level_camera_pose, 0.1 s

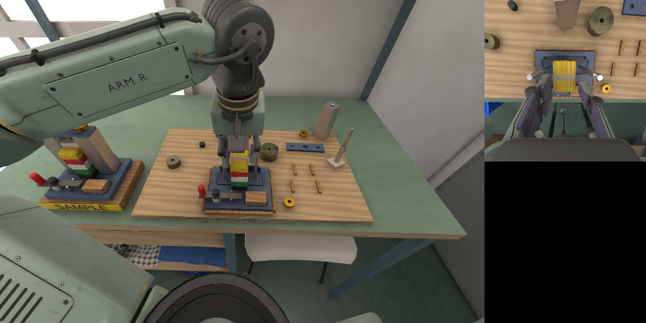R -6 309 308, 1 99 16, 100 0 -3, 44. Base. Head -17 47. Camera 453, 0 73 68, 100 0 0
R499577327501599516600500497044 B500500500 E500500

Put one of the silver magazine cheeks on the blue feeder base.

R503570326500599516600501496051
